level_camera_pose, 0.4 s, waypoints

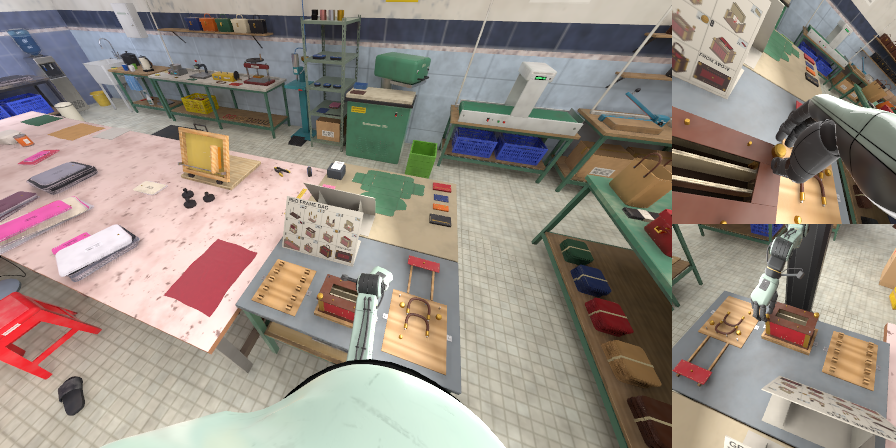R 158 853 456, 1 100 0, 55 0 83, 29, tips 19 32 148, 31 80 150, 8 81 150, -13 49 79. Base. Head 23 46. Camera 1011, 0 72 70, 100 0 0
R539713364501600500555500583029t500500500i500500500m500500500r500500500 B500500500 E500500

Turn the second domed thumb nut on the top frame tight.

R539713364500600501512499599030t501499501r500500501 B499500500 E497500
